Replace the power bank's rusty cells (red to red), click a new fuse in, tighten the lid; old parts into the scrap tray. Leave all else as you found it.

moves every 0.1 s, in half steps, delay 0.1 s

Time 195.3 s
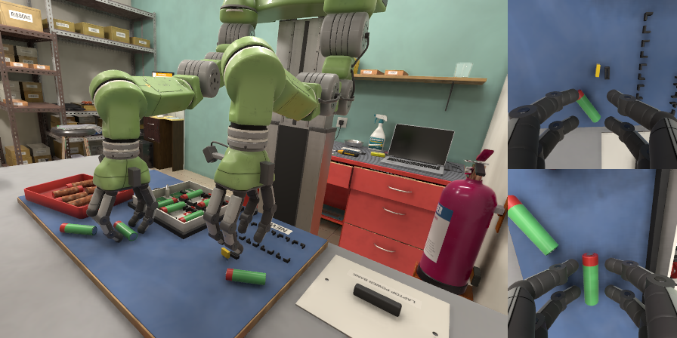C516 R442568366500600499562501578027t518478646i518522646m482522647r482479647e462491440 L500554343501600500562500578032t519524646i518476647m482476646r482524647e538495411

R500496504t500502500i500496499m500495499r500505499 L505498491500468500500
R500492504t500505497i500489495m500489495r500511495 L504500493500470500500
R500484504t500510494i500482491m500482491r500518491 L506502494500472500500
R500474504t500513494i500482492m500481491r500519491 L506500494500474500500
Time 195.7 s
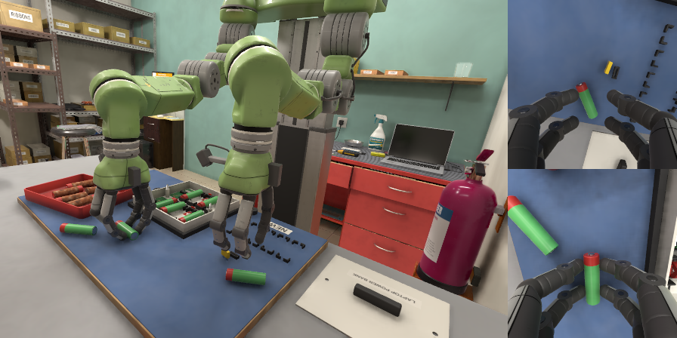C516 R442567366500600499562501578015t518484647i518515646m482515647r482485647e462491441 L501554341500600500541500591032t519524646i518476647m482476646r482524647e538493410

R500468504i500484493 L505500496498476499500
R501464503m500483492 L504502497498480499500
R500474504 L502500501500488500500
R502490505
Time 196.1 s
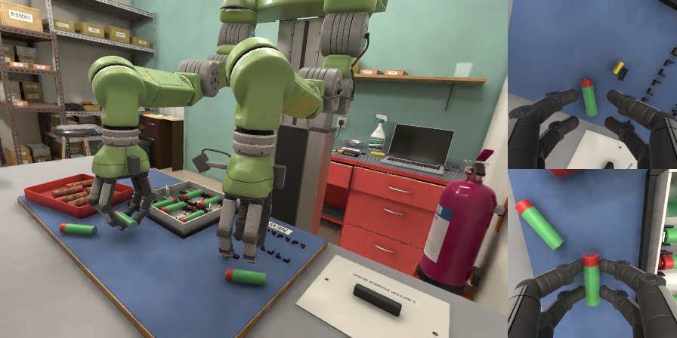C516 R442562366500600499562501578013t518485646i518514645m482514646r482485646e463491441 L502555340500600500526500597032t519524646i518476647m482476646r482524647e538492408

L499498502
hold
R502496505500504500500 L501500503500498500500
R508482511502516501500 L504514497500484500500
